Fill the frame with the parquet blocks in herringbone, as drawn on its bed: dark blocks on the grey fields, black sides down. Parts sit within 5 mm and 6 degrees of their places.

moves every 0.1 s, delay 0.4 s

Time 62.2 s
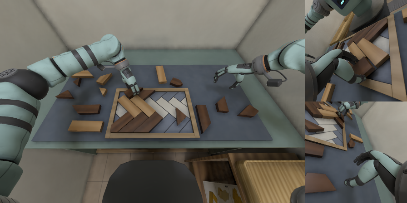C558 R581588328500600500423500564055t513505604i520573605m506573606e631536248 L475603329499600498429501571039t512488604i520436605m505436605e411555296 E500545

L497502501493500493500
L498500501496500496500
L498500500499500498500
hold
L499499499
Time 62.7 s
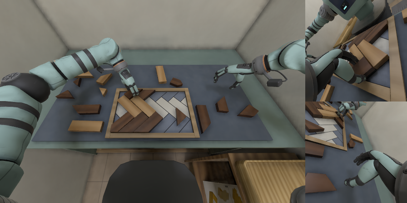C558 R581587328500600500423500564055t513505604i520573605m506573606e631536248 L475604328508599490430512570039t512488604i520436605m505436605e411558295 E500545

hold
hold
R492500503500497500500t500499500i500502500m500501500 Lt501487498i500506499m500507498
R482502508500494500500 Lt500499500i500501500m500501500
R471503514500491500500 Lt500501500i500499500m500499500
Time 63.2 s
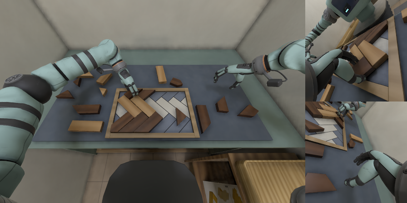C558 R581587328500600500423500564055t513505604i520573605m506573606e631536248 L474605329511599488430516570039t512488604i520436605m505436605e411560295 E500545

R462505518500487500500 L499498499t500501500i500498500m500498500
R455506522500484500500 L499496499t500501500i500498500m500497500
R450507524501483500500 L500494499t500502500i500497500m500497500
R448507525501483500500 L500492499t500506500i500493500m500492500
R448507524501483500500 L498489499t500501500i500497500m500497500
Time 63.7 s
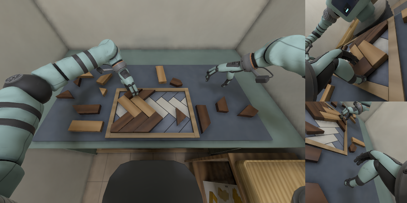C558 R571589333500600500416500555057t513504604i520574605m506574606e629541256 L474605329510599488430516570042t512490604i520435605m505435605e411560295 E500545

R448507524501483500500 L491483503500498501500t501504500i500494500m500494500e498498500
R449507524501483500500 L483480508501495501500e495500498
R449507525501483500500 L472487514502493502500e492499496
R449506524501483500500 L463494520503491503500t500501500e491495496
R456505521501485500500 L456498524503488503500
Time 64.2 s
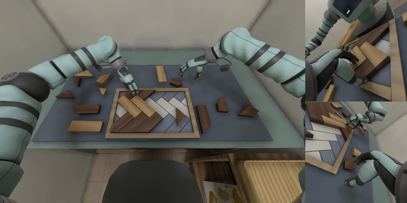C558 R544594346500600500403500525057t513504604i520574605m506574606e612553281 L474600329510599488430516570052t512493604i520430605m506429606e411558295 E500545

R466503517501488500500 L452498527504487504500
R478503510501493500500 L451500528504487505500e499500500
R490502504501497500500 L452502527503487505500e506504503
R498500501 L459503523503489504500e511504505
L468503518503491504500e514502508
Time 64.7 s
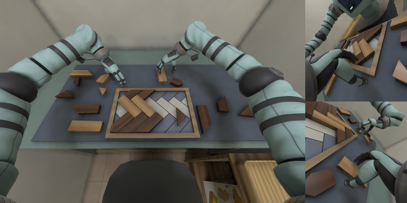C558 R518598359500600499400500493057t513504604i520574605m506574606e579557299 L455596340507600494418510556058t513496604i520426605m506426605e405555292 E500545

L480504510501494503500e514503507
L491503504501497502500e511503507
L497501501
hold
hold
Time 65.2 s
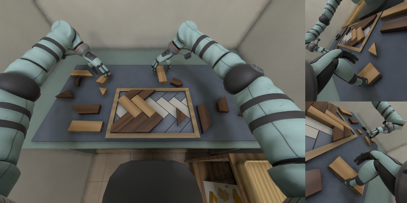C558 R513599362500600500401500488057t513504604i520574605m506574606e567556302 L432598353501600499408502538058t513496604i520426605m506426605e406556292 E500545

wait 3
L502498498
R501498497 L503498498
L503498497
hold
L501498498
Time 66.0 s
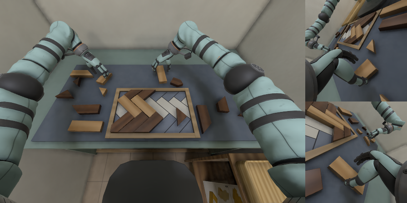C558 R513599362500600500401500489057t513504604i520574605m506574606e568556302 L430599354500600500407500537058t513496604i520426605m506426605e408557293 E500545

hold
R501500498
R502505498500499500500
R502509498t500505500i500495500m500496500
R501511498m500495500
